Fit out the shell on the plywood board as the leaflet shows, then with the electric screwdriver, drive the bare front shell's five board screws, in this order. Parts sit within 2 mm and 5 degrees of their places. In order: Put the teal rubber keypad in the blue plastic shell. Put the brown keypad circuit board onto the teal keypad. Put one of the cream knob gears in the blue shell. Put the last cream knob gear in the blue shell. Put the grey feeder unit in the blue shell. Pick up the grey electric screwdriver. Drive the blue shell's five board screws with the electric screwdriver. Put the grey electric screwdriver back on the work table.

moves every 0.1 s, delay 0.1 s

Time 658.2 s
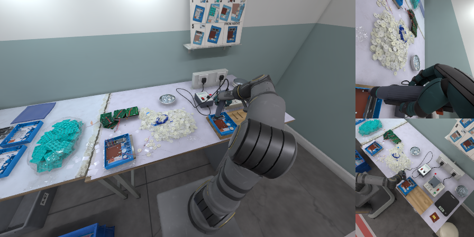C545 R557598376515589542408497539031t513514605i520558605m506558605e536549282 E483545

hold
hold
hold
hold
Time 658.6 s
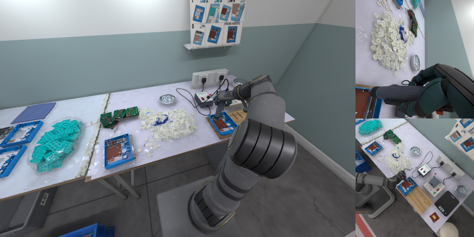C545 R557598376515589542408497539031t513514605i520558605m506558605e536549282 E483545

hold
hold
hold
hold
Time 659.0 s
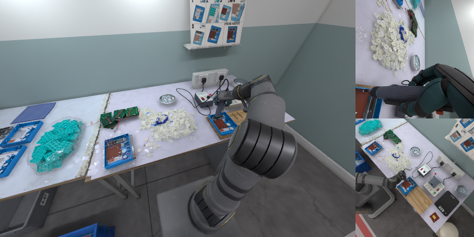C545 R557598376515589542408497539031t513514605i520558605m506558605e536549282 E483545

hold
hold
hold
hold
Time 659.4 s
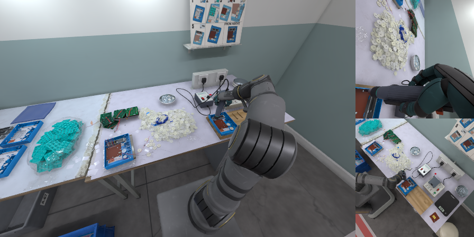C545 R557598376515589542408497539031t513514605i520558605m506558605e536549282 E483545

hold
R501499500
hold
hold
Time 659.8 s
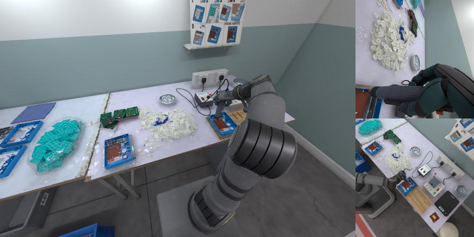C545 R557598376515589542408497539031t513514605i520558605m506558605e536549282 E483545

hold
hold
hold
hold
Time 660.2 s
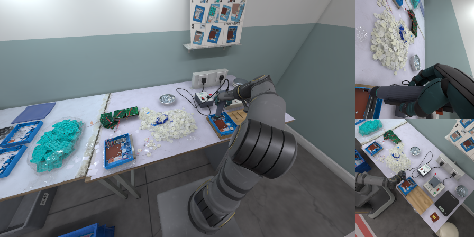C545 R557598376515589542408497539031t513514605i520558605m506558605e536549282 E483545

hold
hold
hold
R500499501
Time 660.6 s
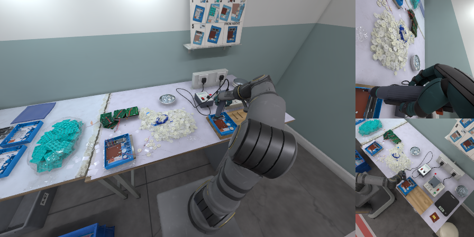C545 R557598376515589542408497539031t513514605i520558605m506558605e536549282 E483545

hold
hold
hold
hold
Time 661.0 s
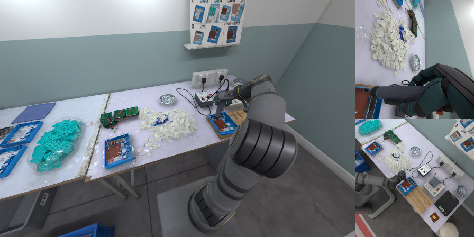C545 R557598376515589542408497539031t513514605i520558605m506558605e536549282 E483545

hold
hold
hold
hold
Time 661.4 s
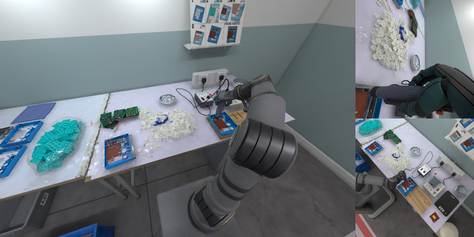C545 R557598376515589542408497539031t513514605i520558605m506558605e536549282 E483545

R499500500t500516497
hold
hold
hold
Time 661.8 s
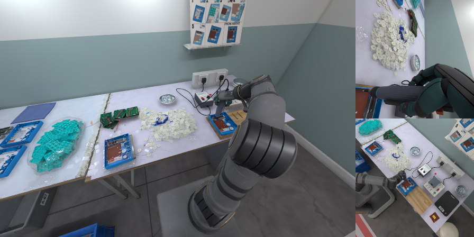C545 R557599376515589542408497539031t513514605i520558605m506558605e536549282 E483545

hold
hold
hold
hold
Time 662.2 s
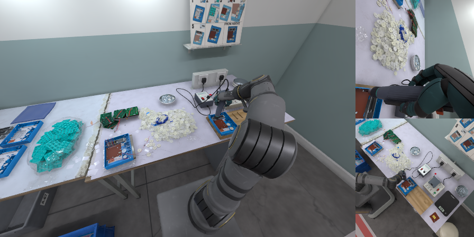C545 R557599376515589542408497539031t513514605i520558605m506558605e536549282 E483545

hold
hold
R500500500
hold
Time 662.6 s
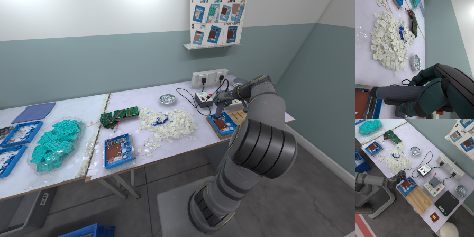C545 R557599376515589542408497539031t513514605i520558605m506558605e536549282 E483545

hold
hold
hold
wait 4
R499500500
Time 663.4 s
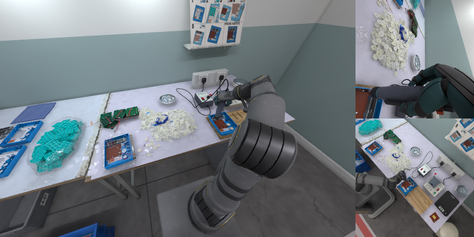C545 R557599376515589542408497539031t512514605i520558605m506558605e536549282 E483545

hold
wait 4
Rt502516497
hold
R500499500
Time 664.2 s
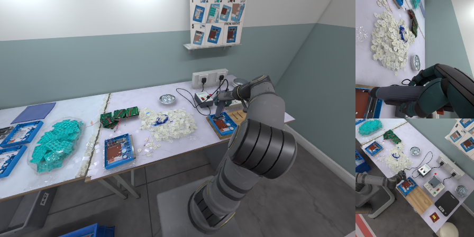C545 R557599376515589542408497539031t512514605i520558605m506558605e536549282 E483545

hold
hold
hold
R499499501
hold
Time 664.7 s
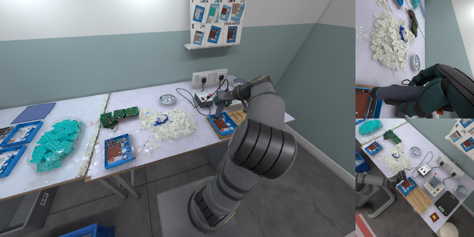C545 R557599376515589542408497539031t513514605i520558605m506558605e536549281 E483545

hold
R500499500
hold
Ri499493499m499492497
hold
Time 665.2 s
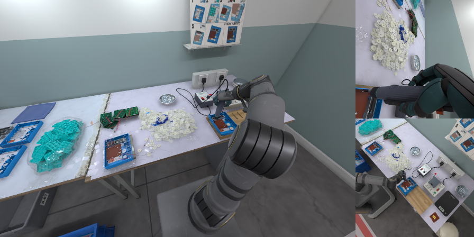C545 R557599376515589542408497539031t513514605i520558605m506558605e536549281 E483545

hold
hold
hold
hold
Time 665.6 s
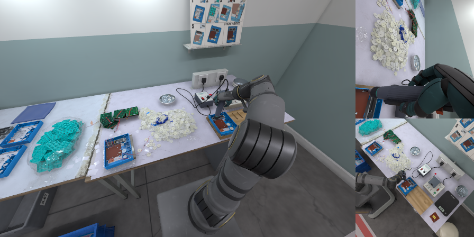C545 R557599376515589542408497539031t513514605i520558606m505558605e536549281 E483545

hold
R501499501
hold
hold
hold
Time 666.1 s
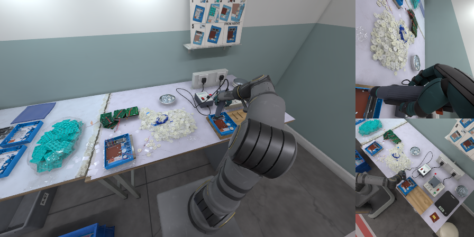C545 R557599376515589542408497539031t513514605i520558606m505558605e536549282 E483545

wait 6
R500493500t500523495i498489497m500489496
R500486500t501530491i498485495m500486494
R500475500t501531491
R500468500m500486494
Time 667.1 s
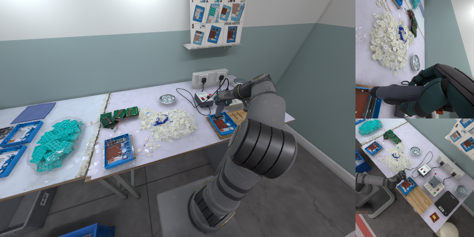C545 R557597376515589542408497539030t513515605i520558605m505558605e536549282 E483545

R500465500
R500468500
R500478500
hold
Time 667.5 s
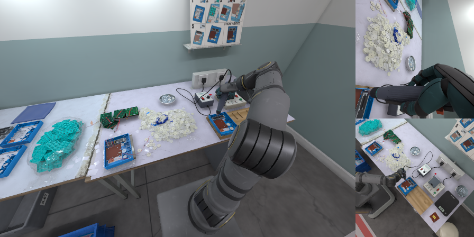C545 R557586376515589542408497539030t512515605i520557605m505558605e536549282 E483545

hold
hold
hold
hold
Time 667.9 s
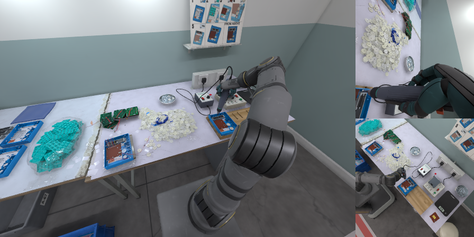C545 R557584376515589542408497539030t512515605i520557605m505558605e536549282 E483545

hold
B495498500
B483492500
B468485500
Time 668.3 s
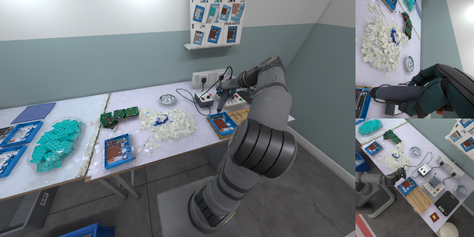C545 R557584376515589542408497539030t512515605i520557605m505558605e537549281 E483545

Rt504530491 B456480500
B450477500
B450477500
B456480500
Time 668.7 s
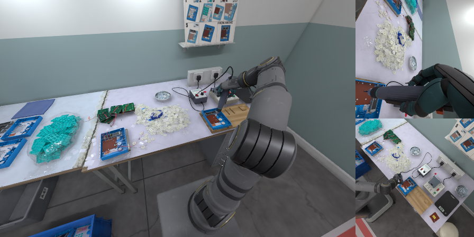C546 R559583374514589543407497537030t513515605i520558605m505558605e541548279 E483545

R499499501 B468486500
B483492501
hold
hold
